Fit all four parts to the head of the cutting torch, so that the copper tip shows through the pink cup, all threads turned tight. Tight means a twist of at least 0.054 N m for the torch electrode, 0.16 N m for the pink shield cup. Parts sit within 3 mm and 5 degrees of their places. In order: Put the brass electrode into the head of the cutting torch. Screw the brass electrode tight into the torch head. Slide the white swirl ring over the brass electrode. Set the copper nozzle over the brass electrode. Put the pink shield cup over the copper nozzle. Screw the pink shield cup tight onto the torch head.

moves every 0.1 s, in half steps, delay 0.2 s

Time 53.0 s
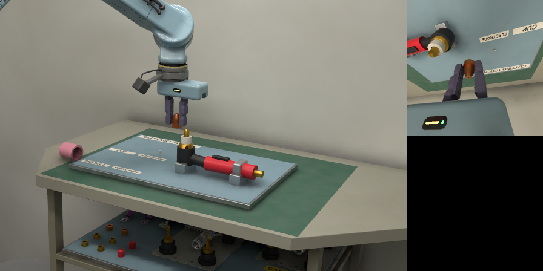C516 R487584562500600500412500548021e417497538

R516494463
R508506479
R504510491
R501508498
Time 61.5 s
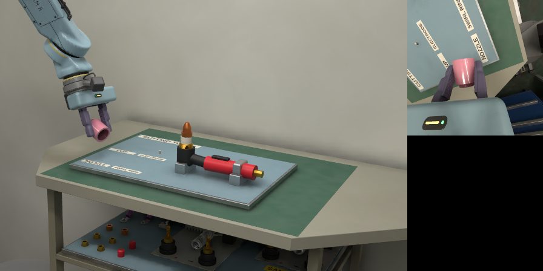C516 R445592560527593475432500427036e390483539

R559472484532516529500
R564470483536516530500
R571468482541518533500
R576466479543520533500
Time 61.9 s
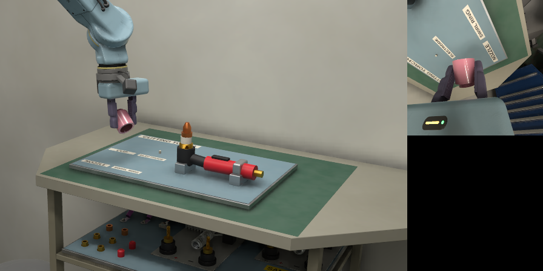C516 R458586557503600496423500436036e400483526

R581462479549520535500
R586462477554522533500
R579472478553522530500
R564484483548518526500
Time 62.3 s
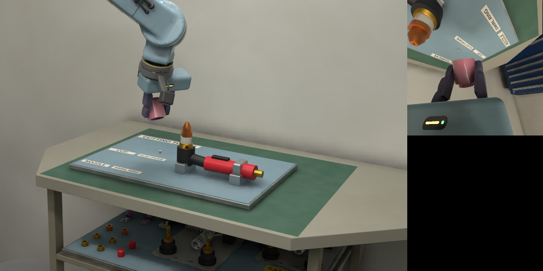C516 R478576552479590538413501450036e420493508

R545500489536514518500
R526510495526510512500
R509510499512506507500
R502510501
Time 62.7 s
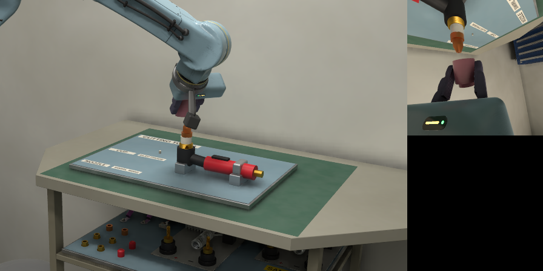C516 R489575549473573562408500460036e430501499

hold
hold
hold
hold
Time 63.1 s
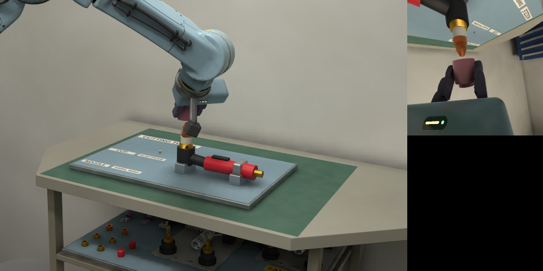C516 R489576549473571565408500462036e432504497

hold
R500502500
R501504498
R501514498503500499500
R501522498
R500532500
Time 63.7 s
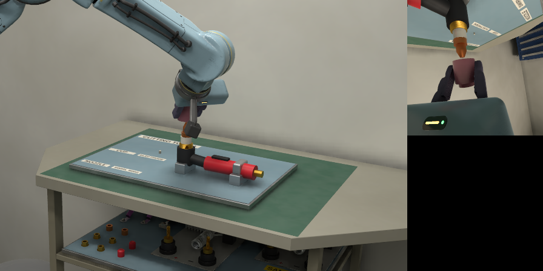C516 R489578549473570566408500461036e432504497

R500536500
R500536500
R500534500
R500528500
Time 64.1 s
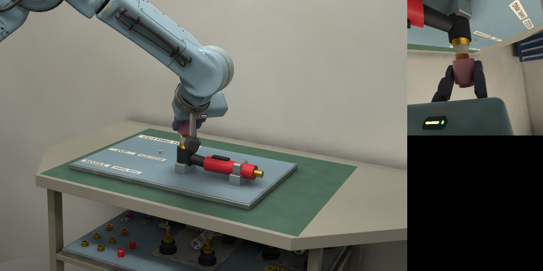C516 R489585549473570566408501462036e435507496

R500520500
R500514500
R500508500
R500504500
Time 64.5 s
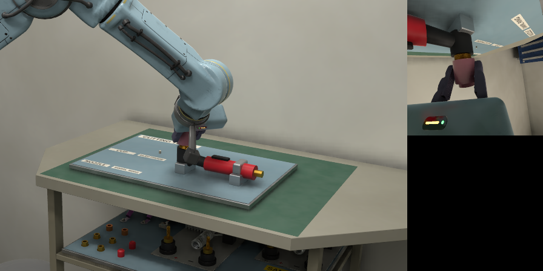C516 R489590549473570566408501462036e436509496

hold
hold
R499502502500498500514
hold
hold
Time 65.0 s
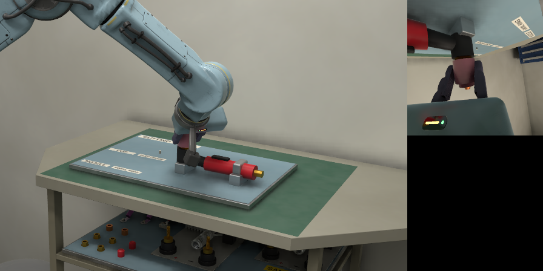C516 R489590549473570566408501462036e437510496

hold
hold
hold
R496500499
R493500495498500499500
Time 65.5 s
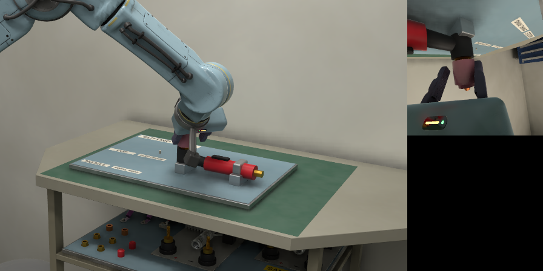C516 R489591549472570566408500461050e437510496

R494500493493492495500
R498500493488480493500
R503500493479462488500
R506500489469448480500
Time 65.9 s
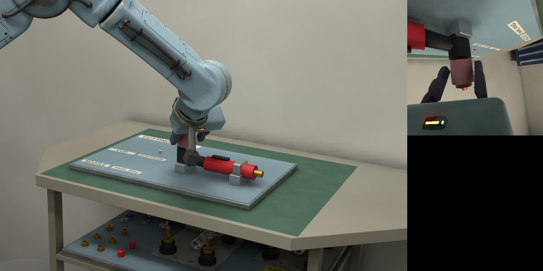C516 R488591548471573562410501457050e436509496

R509500488466438472500
R509500486468432467500
R513500488472432462500
R514500490475432459500
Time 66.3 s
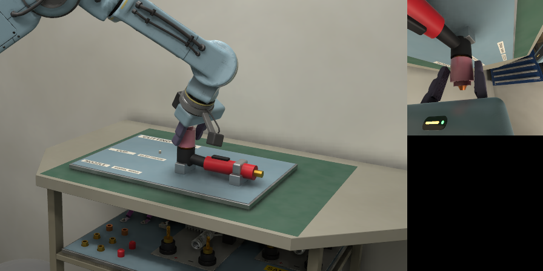C516 R490591545467591526440501420050e437509507

R514498492482436457500
R513498494489442462500e471470502
R511498498494456470500e479478492
R508500501497472480500e488486493
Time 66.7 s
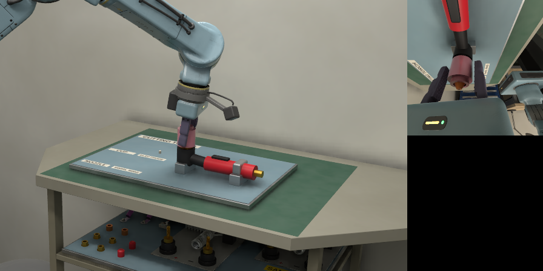C516 R493591543491600502485501401050e431503511

R502500501499488491500
R500500500
hold
hold
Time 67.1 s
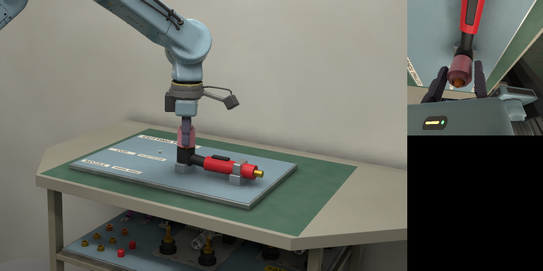C516 R494591543500600500498500400050e429501510

hold
R500500506500500500493
R500502511500500500460
R501502509500500500460
R500502500500500500463
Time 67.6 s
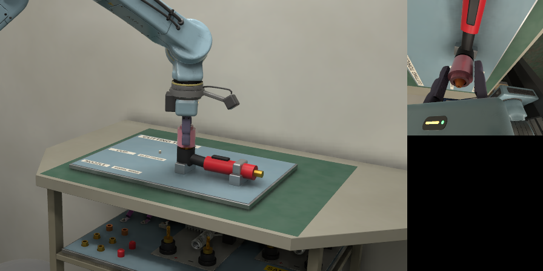C516 R494591545500600500498500400037e429501511

hold
R500502500500506500500
R496502500500532500500
R490502503500562500500
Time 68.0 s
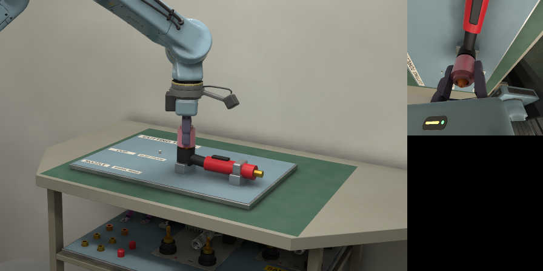C516 R494591545500600500498500400037e429501511

R488502504500586500500
R486502508502598501500
R489502511502604501500
R491502514502608501500
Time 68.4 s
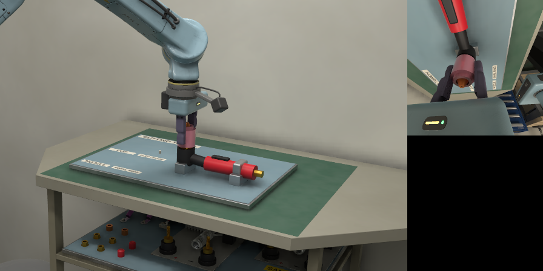C516 R492591545500600500448500414037e427499514

R493502514502610501500
R496502516503610499500
R500502517503610499500
R503502516503610499500
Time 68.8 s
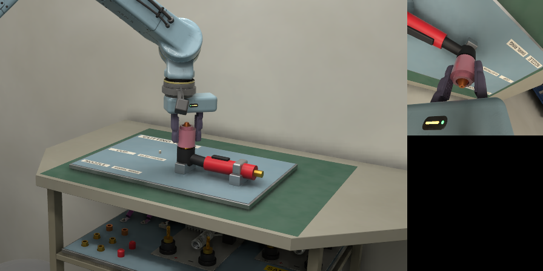C516 R490591548500600499402500479037e424498522

R507502515503610499500
R510502514503614499500
R513502511503614499500
R514502507503616499500
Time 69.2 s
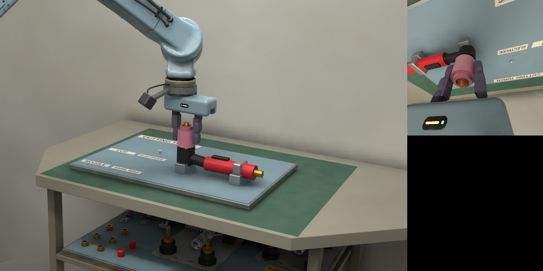C516 R490591552499600499420500560037e422499531

R515502506503614499500
R516502502503614499500
R516502497503616499500
R515504493503616499500
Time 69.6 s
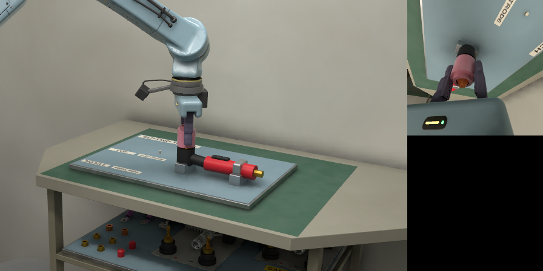C516 R494591554500600500494500600037e421502540

R514504490502614501500
R511504487503616499500
R507504486503616499500
R504504484502616501500
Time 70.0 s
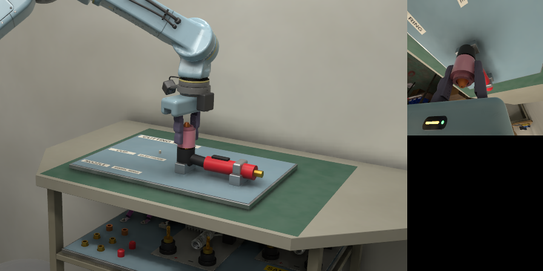C516 R498591552500600499580501560037e422508549

R500504483503616499500e496526539
R497504484503616499500
R493504485500614500500
R490506486500614500500
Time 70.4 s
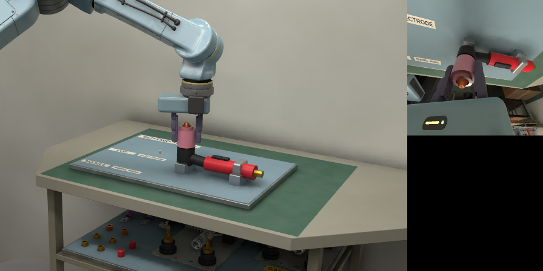C516 R499591548500600500597500476037e421514557

R487506489500616500500
R484506492500616500500
R482506496500616500500
R482506497500618500500
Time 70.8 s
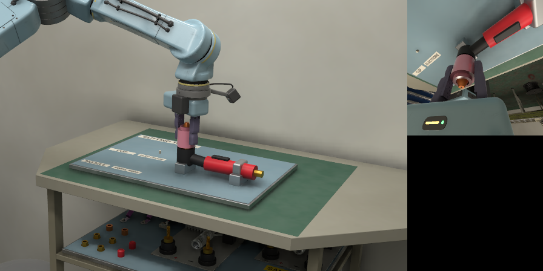C516 R497591546500600500554500416037e420518563

R482506502500614500500
R483506506500614500500
R486506508500606500500
R488506508502590501500e500572540
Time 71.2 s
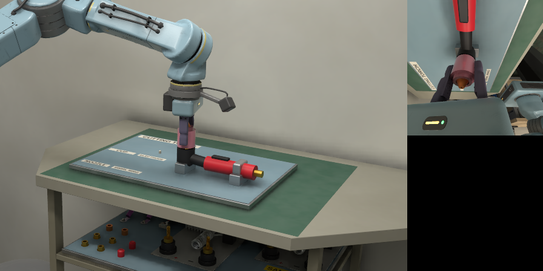C516 R492590545500600500458500409037e417529575

R493506506500562500500e504576536
R497506503500528500500e504542517
hold
R500506500
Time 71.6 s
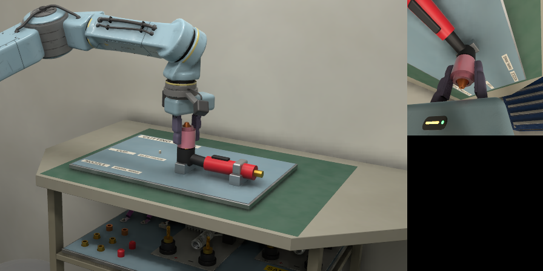C516 R491590547500600500422500438037e417541581

hold
R500506500500500500511
hold
hold
hold
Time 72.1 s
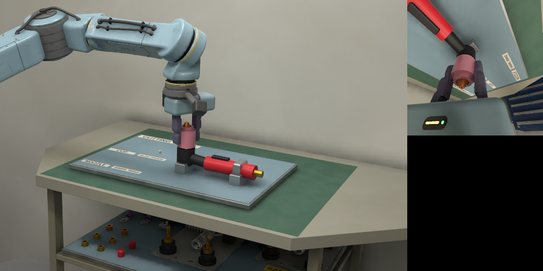C516 R491591547500600500421500439038e417541581

R501504496500482500500
R502504490500452500500
R506504485502424501500
R512502485500406500500
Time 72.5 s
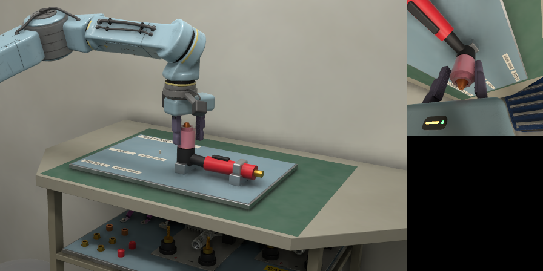C516 R491591547501600500424500435048e417541581

R518500492500396500500
R522500498500390500500
R523498500500392500500
R521498506500392500500
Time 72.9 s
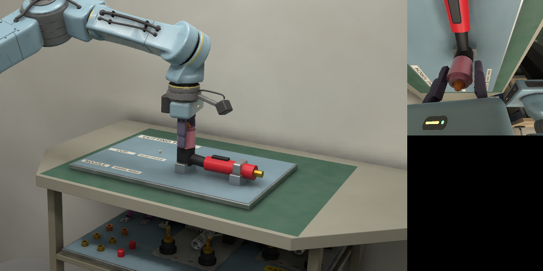C516 R493591544500600500483500402048e418531575

R517500511500392500500
R516500515501390498500e508472467
R513498518501390498500e507476471
R510498519500390500500
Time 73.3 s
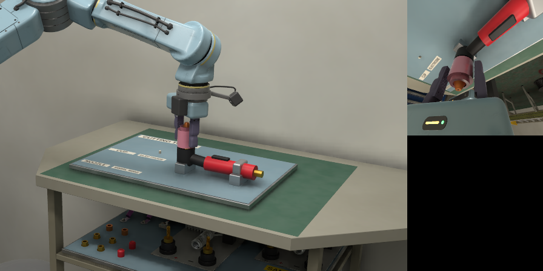C516 R498591545500600500561500421048e421522566

R505498521500392500500
R500500522500392500500
R496500522498392499500
R492500521498392499500
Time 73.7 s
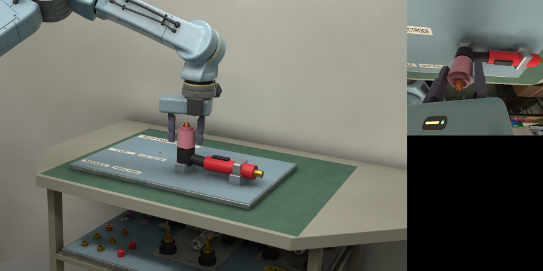C516 R500591550500600500600500503048e422514557

R487500517500392500500
R484500513500390500500
R481498510500392500500
R479498509500390500500
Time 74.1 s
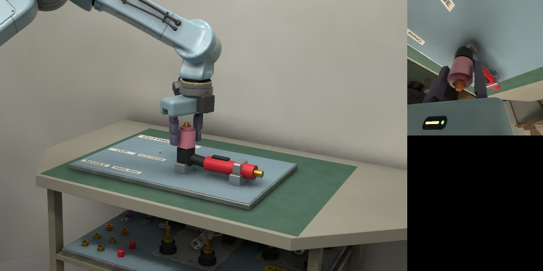C516 R498591554500600500565500576048e422509550

R480500503500394500500
R477500498498392499500
R479500492499390497500
R481500489500390500500
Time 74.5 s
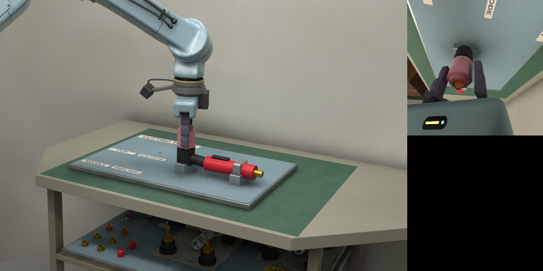C516 R494591555500600500498500600048e421504545

R484500485500392500500
R487498482500392500500
R490500481498392499500
R495500479498392499500
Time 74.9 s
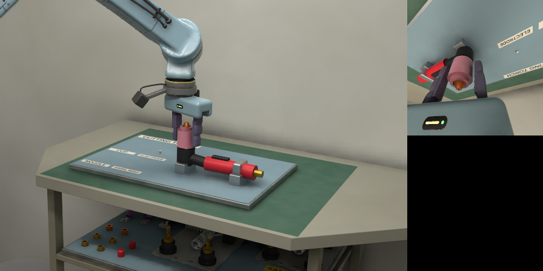C516 R490591553500600500424500565048e420499535

R500500478500392500500
R504500478500392500500
R507500481500400500500
R511500487500414500500
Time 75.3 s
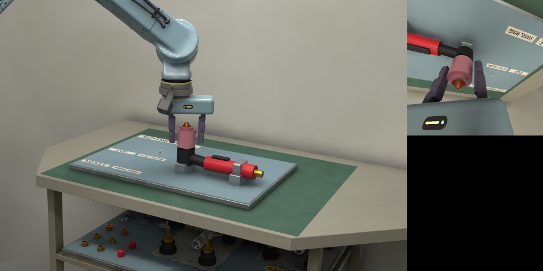C516 R488591548500600500401500487048e422497526

R511500493500442500495
R508500501500474500500
R503500503500494500487
R502500501
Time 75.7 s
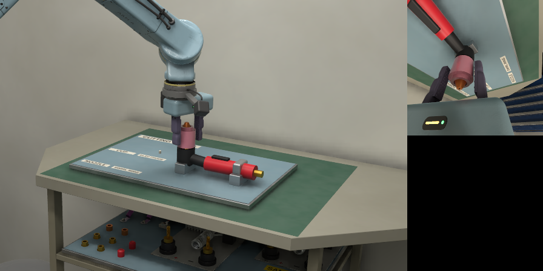C516 R490591546500600500429500429043e425498519

hold
hold
R500500500500502500491
hold
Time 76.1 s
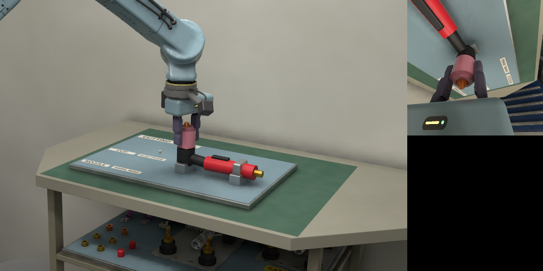C516 R491591546500600500430500429037e425498519

hold
hold
R499500502500516500500
R496500505500546500500e491496524
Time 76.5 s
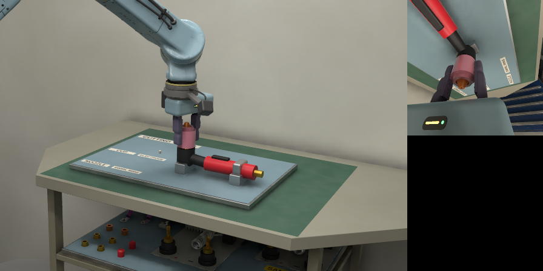C516 R491591546500600500429500429037e425498519

R494500511500574500500
R494500515500596500500
R496500516502608501500
R500502517502612501500
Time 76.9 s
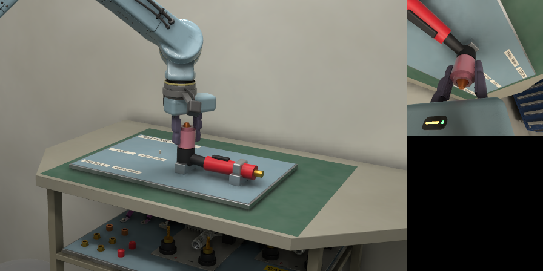C516 R490591547500600500411500455037e424498523

R503502516502610501500
R507502515502610501500
R510502514502612501500
R513502511502612501500
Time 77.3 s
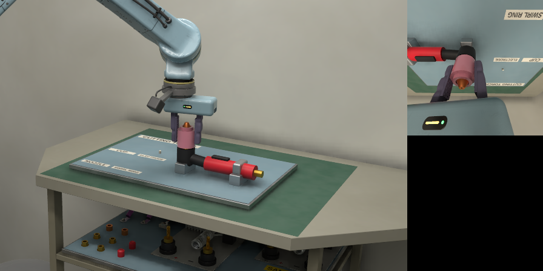C516 R490591551500600500406500535037e421498532

R514502509502610501500
R515502506503610499500
R516502502503612499500
R516502497502612501500
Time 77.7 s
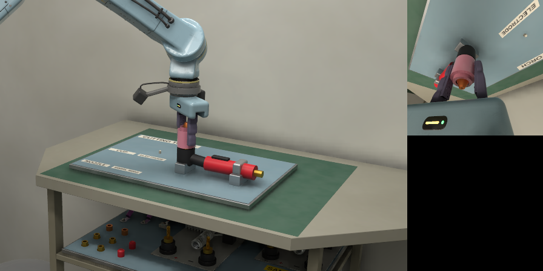C516 R492591554500600499464500593037e421502541

R515502495502612501500
R514502492502612501500e500528539
R511502489503612499500
R509504486503612499500
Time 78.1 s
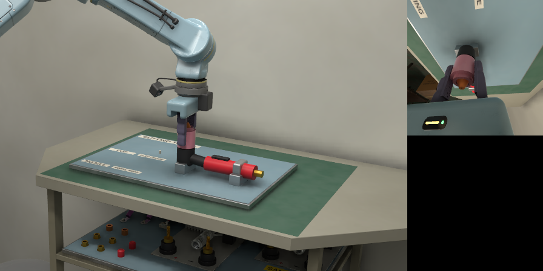C516 R496591553500600499547501588037e421507549

R506504485502612501500
R502504484502612501500
R497504484503610499500
R495504485500610500500
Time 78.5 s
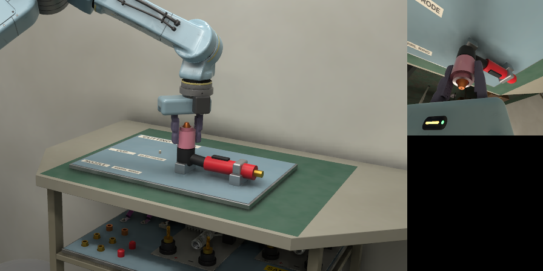C516 R499591550499600499597501522037e422513557

R490504486500612500500
R488504487500610500500
R486506491500610500500e491540541
R483506494500610500500e490544543
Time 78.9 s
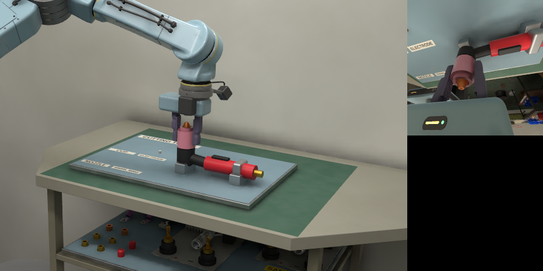C516 R498591546500600500575500434037e420521565

R482506496500612500500e491544541
R481506499500612500500e492548540
R482506504500612500500
R483506506500610500500
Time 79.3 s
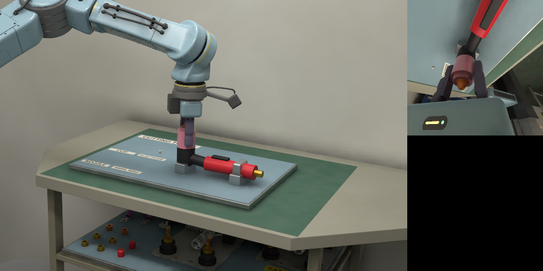C516 R495591545500600500511500401037e419527572

R486506508500602500500
R488506508500588500500e503574531
R493506506500560500500e505574526
R497506503500526500500e505538510
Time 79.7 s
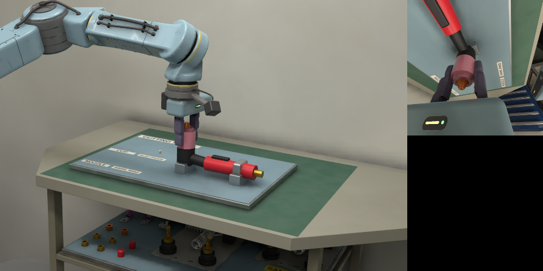C516 R491591546500600500434500424037e417538579

hold
hold
R500506500500498500511
hold
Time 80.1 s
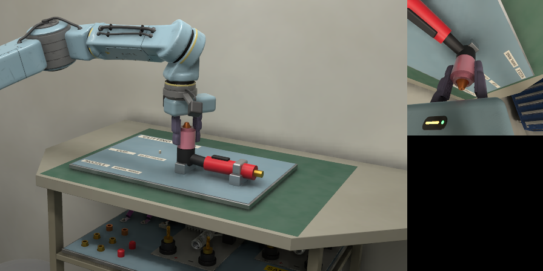C516 R490591547500600500416500445037e418547583

hold
hold
R501504496502484501500
R500504489502454501500
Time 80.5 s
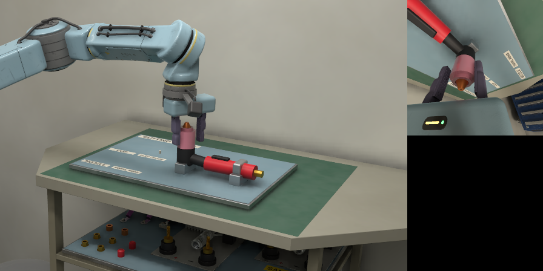C516 R490591547500600500417500445048e417547583

R504504482500426500500
R513502483500404500500
R519500490500394500500
R521498495500390500500e510452467
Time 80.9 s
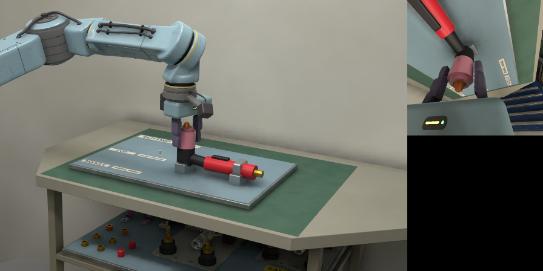C516 R491592545500600500445500416048e418539579

R522498500500388500500e510458467
R521500506500390500500
R520500510501392498500
R518498513501390498500
